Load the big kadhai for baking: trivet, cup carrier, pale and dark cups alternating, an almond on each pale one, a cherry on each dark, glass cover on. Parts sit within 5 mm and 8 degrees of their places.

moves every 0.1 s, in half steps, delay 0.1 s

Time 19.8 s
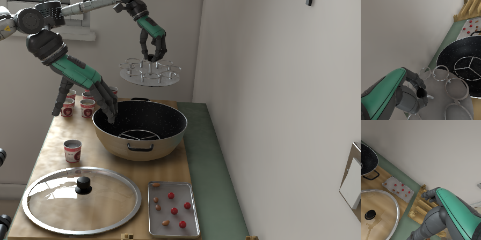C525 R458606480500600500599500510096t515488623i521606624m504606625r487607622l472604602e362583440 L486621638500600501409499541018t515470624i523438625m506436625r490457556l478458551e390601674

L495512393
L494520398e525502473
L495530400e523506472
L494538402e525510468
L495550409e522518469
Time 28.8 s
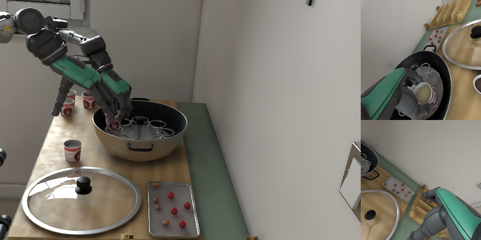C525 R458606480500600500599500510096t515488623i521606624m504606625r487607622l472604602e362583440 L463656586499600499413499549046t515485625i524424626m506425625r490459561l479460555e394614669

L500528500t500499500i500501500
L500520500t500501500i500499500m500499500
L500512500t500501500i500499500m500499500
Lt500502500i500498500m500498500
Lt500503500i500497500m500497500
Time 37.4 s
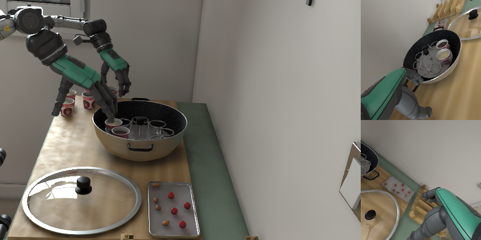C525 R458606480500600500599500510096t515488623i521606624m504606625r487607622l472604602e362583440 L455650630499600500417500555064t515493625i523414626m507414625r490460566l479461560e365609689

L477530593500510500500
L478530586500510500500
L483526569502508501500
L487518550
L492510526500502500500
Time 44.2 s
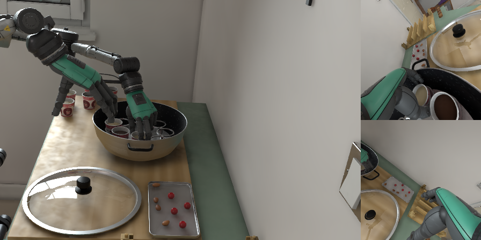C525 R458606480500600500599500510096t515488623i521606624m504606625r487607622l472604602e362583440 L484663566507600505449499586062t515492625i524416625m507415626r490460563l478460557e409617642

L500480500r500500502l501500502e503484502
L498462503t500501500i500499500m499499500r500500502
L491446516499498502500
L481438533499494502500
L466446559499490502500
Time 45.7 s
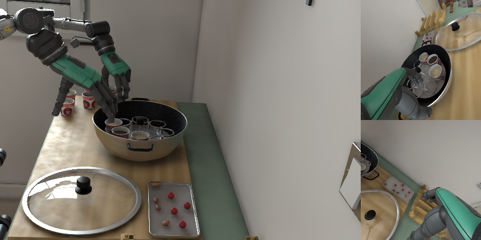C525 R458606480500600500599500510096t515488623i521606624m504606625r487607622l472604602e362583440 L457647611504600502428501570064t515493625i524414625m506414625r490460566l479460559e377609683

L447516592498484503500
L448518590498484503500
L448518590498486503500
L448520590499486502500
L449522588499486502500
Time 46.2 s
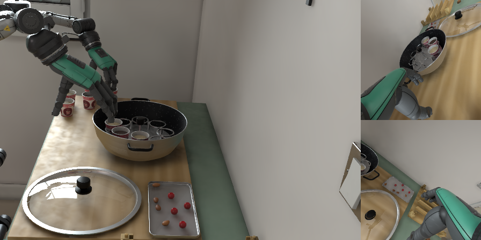C525 R458606480500600500599500510096t515488623i521606624m504606625r487607622l472604602e362583440 L443651636501600501419501559064t515493625i524414625m506414625r490460566l479460559e351605693

L451526585499488502500
L455526578499490502500
L463522564501492503500
L473518547501494503500
L486510524
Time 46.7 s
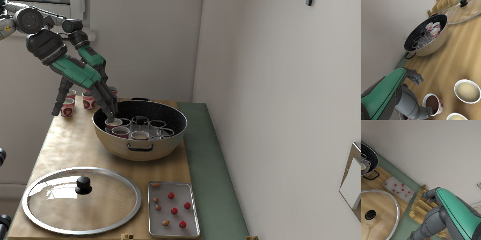C525 R458606480500600500599500510096t515488623i521606624m504606625r487607622l472604602e362583440 L430658657501600500413500550064t515493625i524414625m506414625r490460566l479460559e330598693

L496504507
hold
hold
L500514500
L500528500
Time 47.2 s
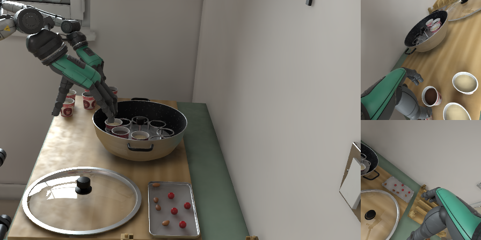C525 R458606480500600500599500510096t515488623i521606624m504606625r487607622l472604602e362583440 L429659660500600500413500549064t515493625i524414625m506414625r490460566l479460559e328597692

L501540498500498500500
L501542498t500498500i500503500m500503500
L498536499t500493500i500508500m500508500
L498526499t500489500i500512500m500512500
L500512500t500489500i500512500m500512500
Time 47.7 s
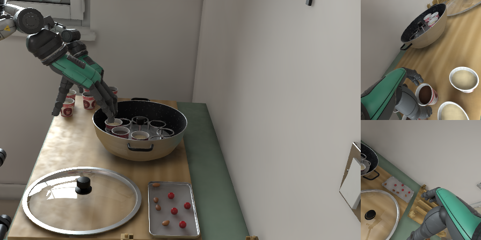C525 R458606480500600500599500510096t515488623i521606624m504606625r487607622l472604602e362583440 L429669660500600500412500548058t515491625i524417625m506417625r490460566l479460559e330598693

L500504500t500490500i500512500m500512500
Lt500499499i500500499m500500499
Lt500497499i499499499m500499499r500500498l500500498
L500498500r500500497
L505482496t500494499i500502500m500503499l500500497
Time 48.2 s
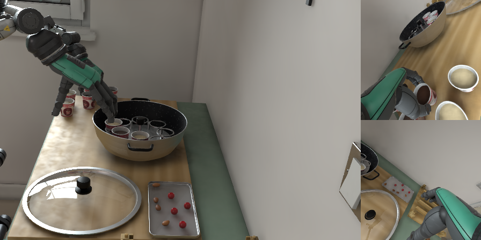C525 R458606480500600500599500510096t515488623i521606624m504606625r487607622l472604602e362583440 L429671660500600500413500548047t515487624i524424625m506424625r490460565l479460559e331599693

L509464489t500495500i500503500r500500497
L520446473
L533436459
L545432445
L553434436
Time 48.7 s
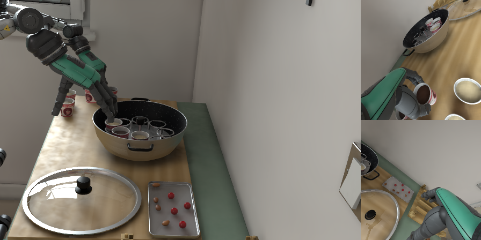C525 R458606480500600500599500510096t515488623i521606624m504606625r487607622l472604602e362583440 L433660655500600500413500548047t515486625i524425625m506424625r490460561l479460556e334600693

L559440430
L561448427e593518491
L563456423e597512484
L564458421e599508476
L565466420
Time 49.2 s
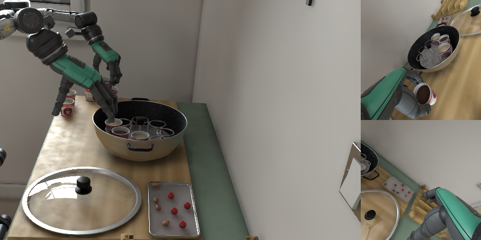C525 R458606480500600500599500510096t515488623i521606624m504606625r487607622l472604602e362583440 L449645636500600500413500549047t515486625i524425625m506424625r490460561l479460556e357605692

L566470418
L566476418
L566480418
L566484418
L567490416
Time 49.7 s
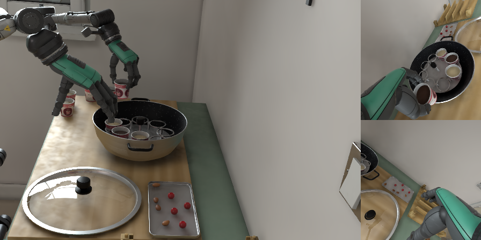C525 R458606480500600500599500510096t515488623i521606624m504606625r487607622l472604602e362583440 L467638614499600500413499549047t515486625i524425625m506424625r490460561l479460556e383607680

L569494417e571490428
L569500417e566490422
L569508417e559494418
L568518419
L565526424
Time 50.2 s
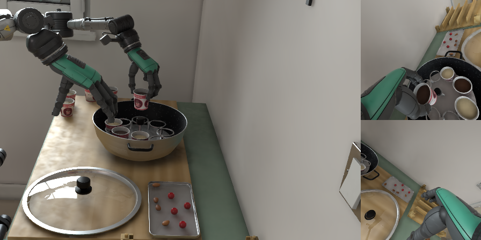C525 R458606480500600500599500510096t515488623i521606624m504606625r487607622l472604602e362583440 L485637591499600501413499549047t515486625i524425625m506424625r490460561l479460556e403605659

L558532432
L543536449
L529532466
L515520486
L505508496
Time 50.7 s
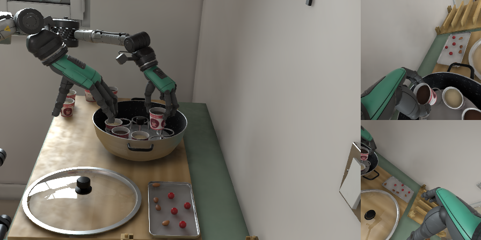C525 R458606480500600500599500510096t515488623i521606624m504606625r487607622l472604602e362583440 L498645575499600501413499549047t515486625i524425625m506424625r490460561l479460556e411607638

hold
L499500502498502499500
hold
hold
L501512498
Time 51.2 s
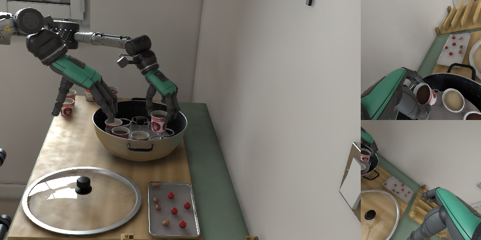C525 R458606480500600500599500510096t515488623i521606624m504606625r487607622l472604602e362583440 L499647575500600501413500549047t515486625i524425625m506424625r490460561l479460556e411608638

L501528498500498500500
L501540498
L501544498
L500542500
L500536500t501496500m500502500r500499499l500500499e499510502
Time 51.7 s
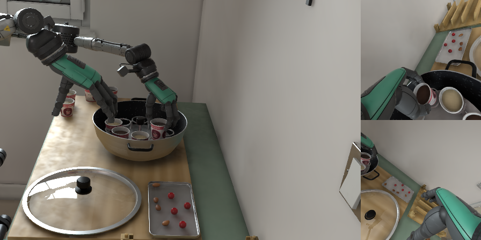C525 R458606480500600500599500510096t515488623i521606624m504606625r487607622l472604602e362583440 L499654574500600501413500549047t515486625i524425625m506424625r490460561l479460556e411611637

L499528502t500499500i500501500m500501500r500499500l500500499
L499520502t500501500i500499500m500499500r500501500l500500501
L498512499t500501500i500498500r500501501l500500501
Lt500502500i500498500m500498500
L500500500t500503500i500497500m500497500
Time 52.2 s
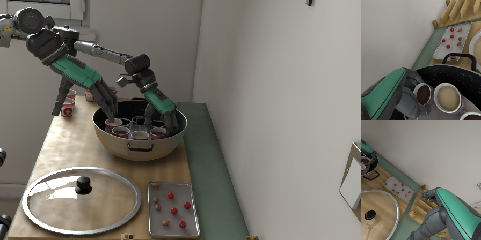C525 R458606480500600500599500510096t515488623i521606624m504606625r487607622l472604602e362583440 L499662575500600501413500549049t515487625i524423625m506423625r490460561l478460556e411614637

Lt500505500i500493500m500493500
Li500493500m500493500r500500502l500500502
Lt500502500
L500496500r500500502
L497480501r500500502l501500502
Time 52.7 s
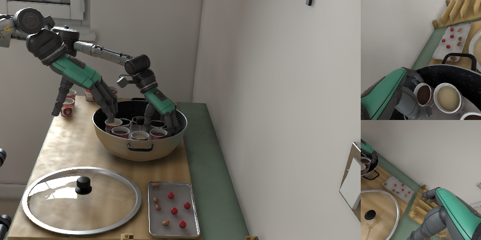C525 R458606480500600500599500510096t515488623i521606624m504606625r487607622l472604602e362583440 L499662575500600501413500549062t515492625i524416625m506415625r490460563l478460557e411614637

L495460504t500501500i500498500m500499500
L480442519r500500502
L461434535
L443442555
L432456567e460484590
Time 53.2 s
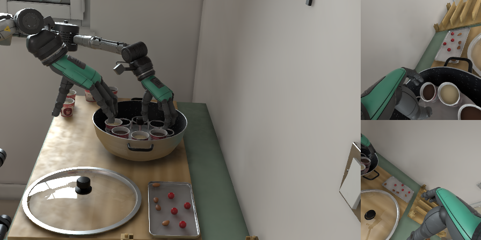C525 R458606480500600500599500510096t515488623i521606624m504606625r487607622l472604602e362583440 L495651578501600500413500549064t515493625i524414625m506414625r491460566l479461559e409610644

L426470573502500501500e453486590
L422480575
L419490576
L419494576
L419500576
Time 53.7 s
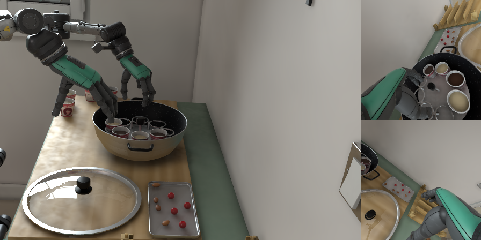C525 R458606480500600500599500510096t515488623i521606624m504606625r487607622l472604602e362583440 L476643597501600501413501549064t515493625i524414625m506414625r491460566l479460559e395608668

L419502576
L419506576
L419508576
L422510575
L422512575
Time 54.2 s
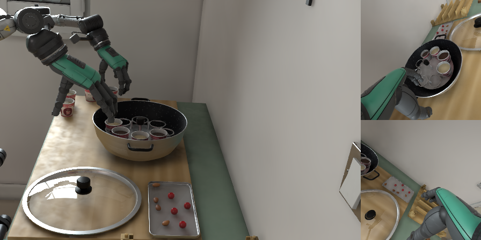C525 R458606480500600500599500510096t515488623i521606624m504606625r487607622l472604602e362583440 L455644617501600500413501549064t515493625i524414625m506414625r491460566l479460559e372608686

L420516574
L419518576
L420520574
L423522573
L423524573e384470489
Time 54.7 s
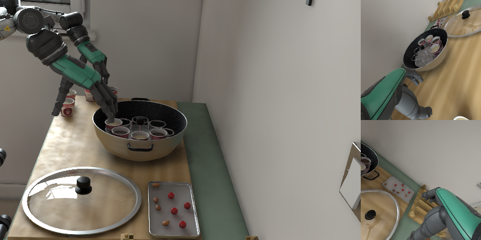C525 R458606480500600500599500510096t515488623i521606624m504606625r487607622l472604602e362583440 L434648637501600500412501548064t515493625i524414625m506414625r491460566l479460559e341602694

L424526572
L429530567
L435534564
L448532551
L463526536
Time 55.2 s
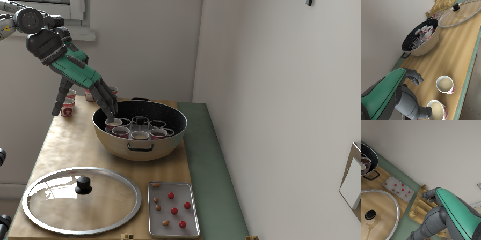C525 R458606480500600500599500510096t515488623i521606624m504606625r487607622l472604602e362583440 L414655656501600500412501548064t515493625i524414625m506414625r491460566l479460559e313594688

L480514519
L494504506
hold
hold
L500516500
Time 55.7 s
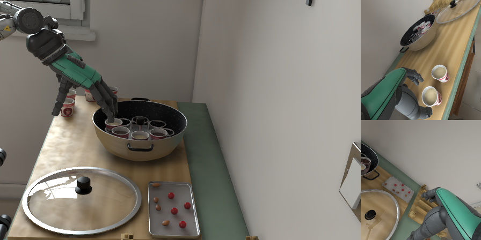C525 R458606480500600500599500510096t515488623i521606624m504606625r487607622l472604602e362583440 L409659660500600500412500548064t515493625i524414625m506414625r491460566l479460559e308593685

L500530500
L503540499
L503542499t500498500i500503500m500503500
L500538500t500493500i500509500m500508500
L500526500t500489500i500512500m500512500
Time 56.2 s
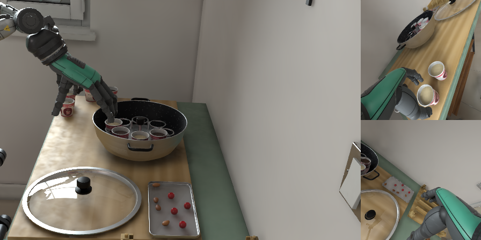C525 R458606480500600500599500510096t515488623i521606624m504606625r487607622l472604602e362583440 L409667660500600500412500548063t515492625i524414625m506415625r491460566l479460559e311593687

L500512500500502500500t500489500i500512500m500512500
L500504500t500490500i500512500m500512500
Lt500499499i499500499m500500499r500499499
Lt500497499i499499499r500500498l500500498
L499498502r500500497
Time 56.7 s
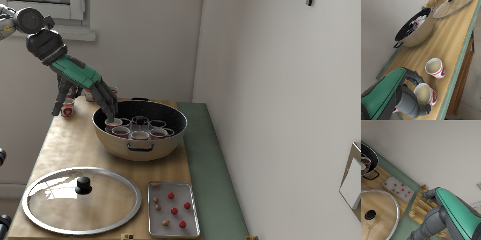C525 R458606480500600500599500510096t515488623i521606624m504606625r487607622l472604602e362583440 L409671660500600500413500549046t515487625i525426626m506426626r491460566l479460559e312593687

L500482500t500494500i500502500m500502500r500500497l500500497
L505462496t500496500e490506497
L517442487
L532432477i499503500r499499498l500499499
L549432463
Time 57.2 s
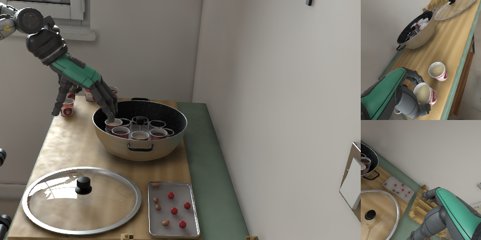C525 R458606480500600500599500510096t515488623i521606624m504606625r487607622l472604602e362583440 L411664659500600500413500549047t515485625i524424625m506424626r491460562l479460556e311594687

L565438452
L573448445
L577456443
L581462440
L582468439
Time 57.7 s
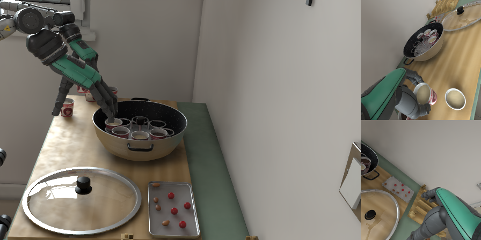C525 R458606480500600500599500510096t515488623i521606624m504606625r487607622l472604602e362583440 L428648647500600500413500549047t515485625i524424626m506424626r490459561l478459555e330599693

L582474439500498500500
L582478439
L583480437e612514474
L583484437e604508468
L583486437e600506458
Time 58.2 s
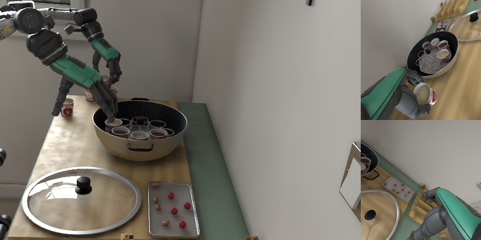C525 R458606480500600500599500510096t515488623i521606624m504606625r487607622l472604602e362583440 L450642630499600500413499549047t515485625i524424626m506424626r490459561l478459555e362606690

L583490437e594506453
L584492438
L584496438
L584498438
L584504438
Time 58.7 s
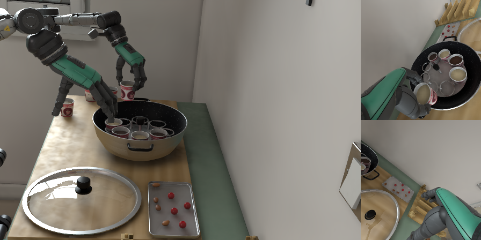C525 R458606480500600500599500510096t515488623i521606624m504606625r487607622l472604602e362583440 L473639613499600500413499549047t515485625i524424626m506424626r490459561l478459555e387607676

L583508440
L583512440
L580518442
L572524447
L557528461
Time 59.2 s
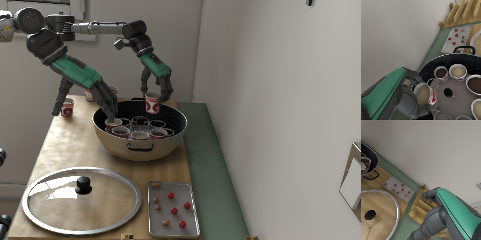C525 R458606480500600500599500510096t515488623i521606624m504606625r487607622l472604602e362583440 L495642596499600501413498549047t515485625i524424626m506424626r490459561l478459555e405607654

L540526475
L519516490
L505506499
L501500503499498497500
hold
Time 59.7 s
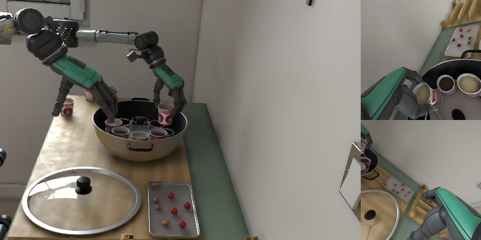C525 R458606480500600500599500510096t515488623i521606624m504606625r487607622l472604602e362583440 L504647590499600501413499549047t515485625i524424626m506424626r490459561l478459555e410608642

hold
L500514500e499498502
L501528498500502500500
L502540501
L500546500
